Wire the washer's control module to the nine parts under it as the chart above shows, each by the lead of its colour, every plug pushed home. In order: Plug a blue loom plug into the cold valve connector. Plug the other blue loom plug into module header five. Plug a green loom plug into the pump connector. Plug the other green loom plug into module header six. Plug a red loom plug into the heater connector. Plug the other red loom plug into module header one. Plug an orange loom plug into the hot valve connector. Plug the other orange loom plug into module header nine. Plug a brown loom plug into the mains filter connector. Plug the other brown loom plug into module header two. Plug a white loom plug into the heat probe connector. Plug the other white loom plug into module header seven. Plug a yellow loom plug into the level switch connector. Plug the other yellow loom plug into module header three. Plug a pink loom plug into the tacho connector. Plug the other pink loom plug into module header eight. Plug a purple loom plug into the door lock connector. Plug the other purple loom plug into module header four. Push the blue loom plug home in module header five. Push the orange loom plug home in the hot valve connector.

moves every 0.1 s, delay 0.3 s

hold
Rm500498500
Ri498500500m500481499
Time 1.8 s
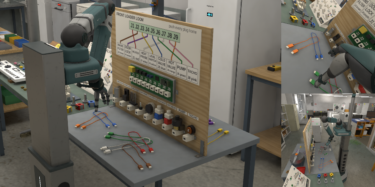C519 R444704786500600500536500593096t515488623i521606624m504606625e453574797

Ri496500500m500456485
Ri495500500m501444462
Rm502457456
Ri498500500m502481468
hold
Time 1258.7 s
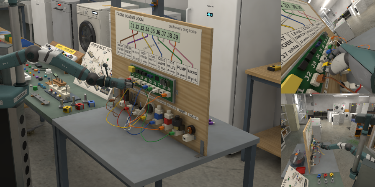C519 R489682819586513549548510413005t514533624i516560625m506545562e349642830

hold
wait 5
R500500500499500499500
R500500500498500498500t502516495i502485495
R500499500498500498500
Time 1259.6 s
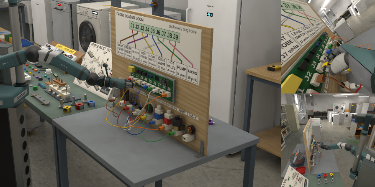C519 R489682819586513549548510413005t514533624i516560625m506545562e349642830

R500500501498500498500
R501500501
R502500502499500500500
R503500502
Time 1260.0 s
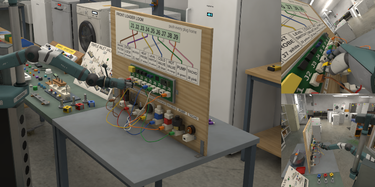C519 R489682819586513549549508413005t514533624i516561625m506545562e349642829

hold
R502500502
hold
hold
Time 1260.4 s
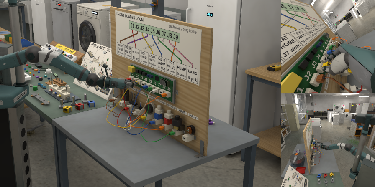C519 R489682819586513549549506413005t514533624i516561625m506545562e349643830

hold
hold
hold
hold
hold
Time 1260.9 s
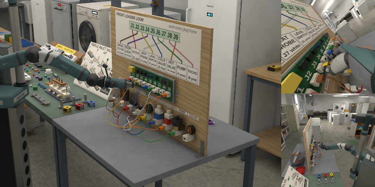C519 R489682820586513549549506413005t514533624i516561625m506545562e349643830

R502501501500500500500
hold
hold
hold
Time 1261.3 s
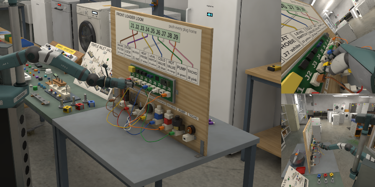C519 R490682820586513549549506413004t514533624i516561625m506545562e349643830

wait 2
R501501501501500500500
hold
R501501501501500501500
hold
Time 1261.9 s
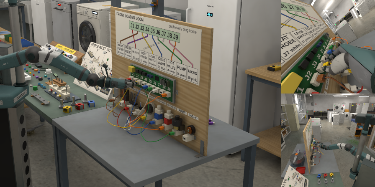C519 R490682820586513549549506413004t514533624i516561625m506545562e349643830

hold
R502501501
hold
hold
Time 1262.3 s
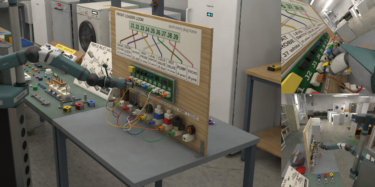C519 R489682820586513549549507413004t514533624i516561625m506545562e349643830

hold
hold
hold
hold
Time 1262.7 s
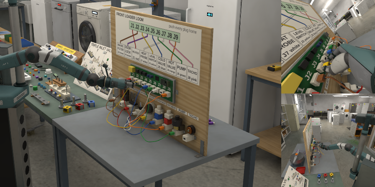C519 R490682820586513549549507413004t514533624i516561625m506545562e349643830

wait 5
Rt504522492i504478491
Rt504524491i504477490
hold
Ri504477490
R502500502
hold
R503501502
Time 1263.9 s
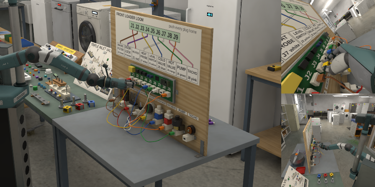C519 R490682820586513549549508413004t514534624i518560625m506545562e349643830

hold
hold
R503501502
Rt505528488i505473488
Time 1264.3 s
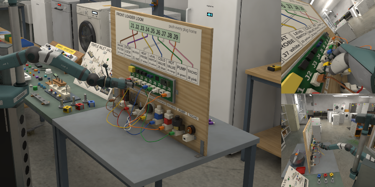C519 R490682820586513550549507413004t514533624i516560625m506545562e349643830

Rt506532485i506470485
Rt506533485i506469484
R503502503
R504502503
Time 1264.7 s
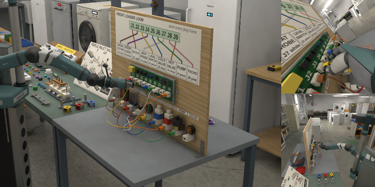C519 R490682820586513550549508413004t514534624i516560625m506545562e349643830

hold
R505502504499500500500
hold
R505502504
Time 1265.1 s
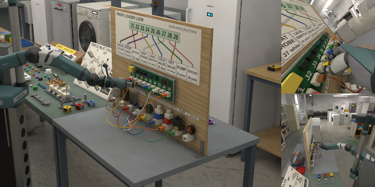C519 R490682820586513550549508413003t514534624i516560625m506545562e349644830

hold
hold
R505502504499500499500t507539480i508463479
Rt507540478i508461477
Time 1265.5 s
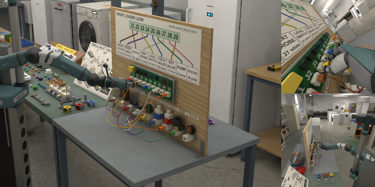C519 R490682820586513550549507413003t514534624i516560625m506545562e350644830

hold
R506502505499499500500t507541478
Rt507540478
R507503505499499499500
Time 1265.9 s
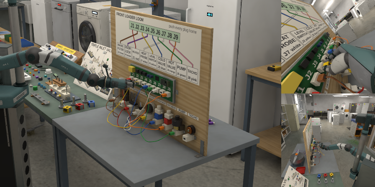C519 R490682820586512550549506413003t514535624i516560625m506545562e350644830

R507503506
R508504506
hold
hold
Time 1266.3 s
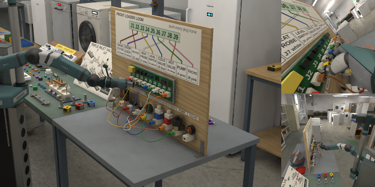C519 R490682820586512550550504413003t513535623i516560625m506545562e350645830

R508504507t508542476i509458474
R507504507500499501500t508544474i509457472
Rt509544473i510456471
R508504507501499501500
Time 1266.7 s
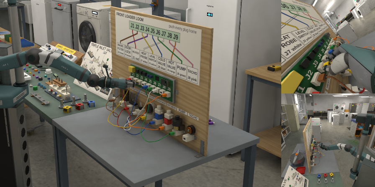C519 R490682821586512550550504413003t513535623i516560625m506545562e350645830

R508505507
R508505507
R509505506
R509505506
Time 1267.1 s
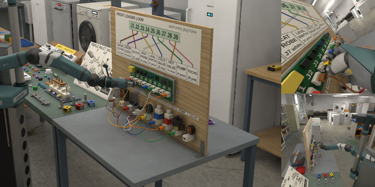C519 R490682821586512550550505413002t513536623i516562625m506545562e350645830

hold
hold
R507504505
R506504504t507538479i509459476
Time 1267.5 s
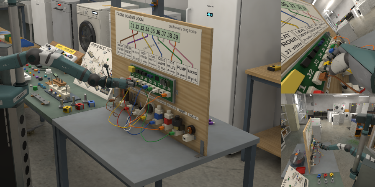C519 R491682822586512550550505414002t514537623i516562625m506545562e350646830

R504504502500500501500t506532484i507464482
R503504500t504526489i505471487
R502504498t504523492i504474490
Rt504521492i504477491m500500501
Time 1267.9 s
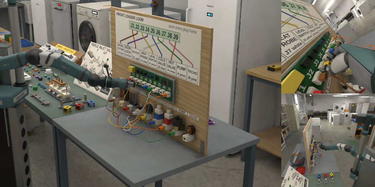C519 R491682822586512550550505414002t514536623i516562625m506545562e350646830

R502503499500500500500t502511497i501488496m500499505
Rt500499500i496500499m500497508
R502501500t499494500i494505500m500499507
Rt499494500i496506500m500500508
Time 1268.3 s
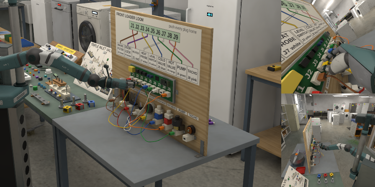C519 R491683821586513550550506413004t516534624i522560626m506545563e350646830

Rt499494500i497505500
Ri498502500m500501506
Rm499501506
Rt498495501i500499500m499502506
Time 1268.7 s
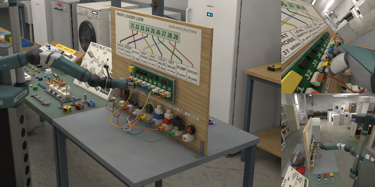C519 R491683821586512550550505413009t516530624i516565625m507543571e350646830

Rt498494501
hold
Rt498493501
Rm500501502
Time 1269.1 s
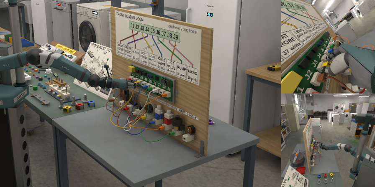C519 R491683821586512550550506413010t516530624i515566625m506543576e350646830

Rm500501501
R498502499t498493501
R494501497500501500500
R487500492t498493500m500501500
R480498488500502500500
R471497482499503501500t500496500i500504500m500500498
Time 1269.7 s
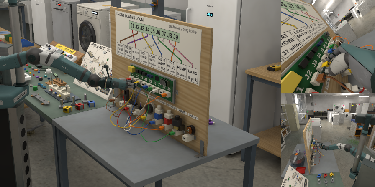C519 R491683820586512550549506413013t515527625i515566625m506544576e350645830

R462496476499504501500t501500500
R455491475497504503500t501502500
R452484477494503507500t501503500m500499499
R450481480491502511500
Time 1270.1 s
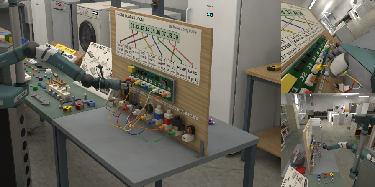C519 R483682816587513547547505412019t513522625i515566625m506545576e346636828

R449482483490501513500
R448485485490501514500
R447488488490500516500
R446490490490499517500
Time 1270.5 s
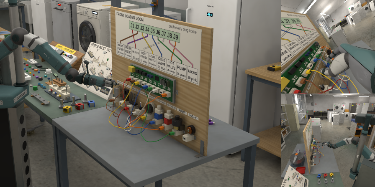C519 R462677805588525541542502409018t514524625i515570625m506544575e333616826

R446491492491498517500
R446491493491498517500
R446491494492497517500
R446491495492496518500
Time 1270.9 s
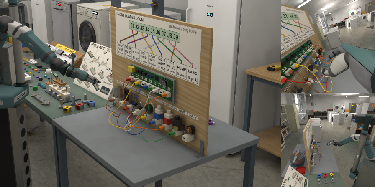C519 R436672799578552535542498409018t515524625i515570625m506544574e314600827

R446492497493496518500
R446492498494495518500
R445492499494494518500
R446492500495494517500
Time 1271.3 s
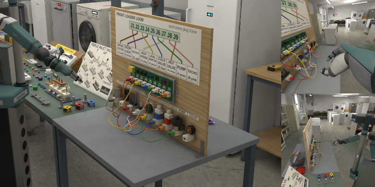C519 R412669797561573531546499411018t515524625i515570625m506544574e295591831

R446492501496493517500
R446492503496492518500
R447492505497492518500
R452493505498493515500
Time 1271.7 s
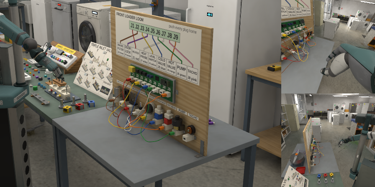C519 R388667797539587529553504415018t515524625i515570625m506544574e277587837

R462495504499494512500
R475497503500496509500
R490498500500498505500
R498499499
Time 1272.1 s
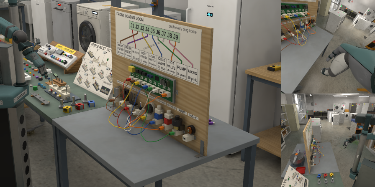C519 R368664799518594529559513420018t515524625i515570625m506544574e263587844

hold
hold
B501500501
B504500503
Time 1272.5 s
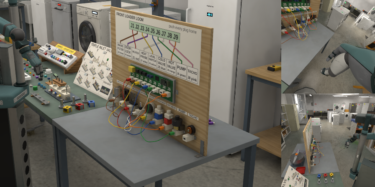C519 R361664800510595529561517423018t515524625i515570625m506544574e260587845

B509500506
B514500508
B518500511
B522500514
B527500517
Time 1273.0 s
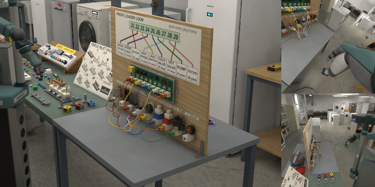C519 R361664799509595529562518423018t515524625i515570625m506544574e260587843

B531501520
B535501523
R500500501 B539501524
B543501525
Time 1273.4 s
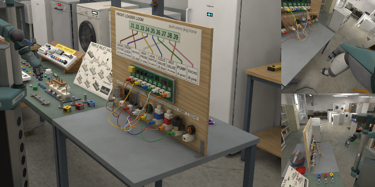C519 R362664795508595529564518425018t515524625i515570625m506544574e259587833

B547501529
R500500500500500500500 B551501531
B555502534
B557502536
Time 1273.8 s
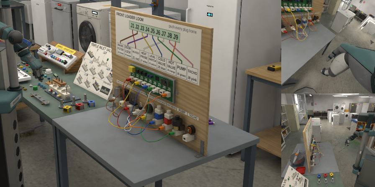C519 R364664784506595530570518431018t515524625i515570625m506544574e258587816

B560502536
B563502537
B565503540
B567503542
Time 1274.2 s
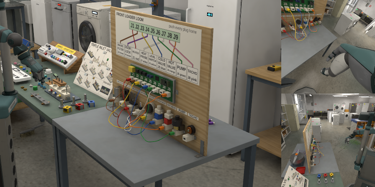C519 R367664772503595530576518437018t515524625i515570625m506544574e259587792

B569503541
B571503542
B572503544
B573503544
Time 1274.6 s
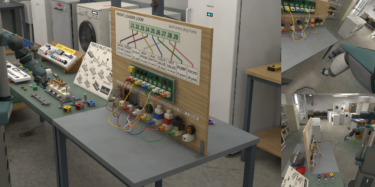C519 R374664755499595531584518448018t515524625i515570625m506544574e264587762

B574503545
B575504546
B576504546
B576503545
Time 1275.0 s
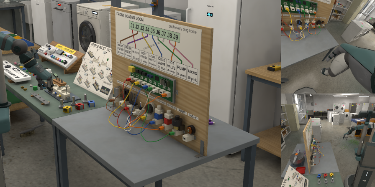C519 R382664740495595530589518458018t515524625i515570625m506544574e273587731

B574503544
B574504546
B574504545
B573503543
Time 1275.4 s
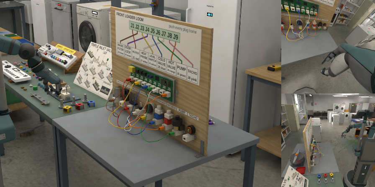C519 R396664722491595529595518473018t515524625i515570625m506544574e287587699

B571503541
B569503542
R500500501 B567503541
B565503539
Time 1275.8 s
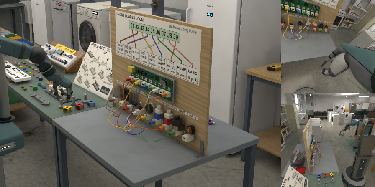C519 R408664710487595528597518485018t515524625i515570625m506544574e305587671

B563503538
B560503535
B557502533
B554502531
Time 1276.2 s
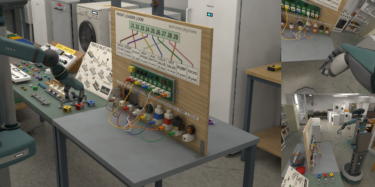C519 R424664698483595526598518499018t515524625i515570625m506544574e326587647

B550502530
B547502527
B543501524
B540501521
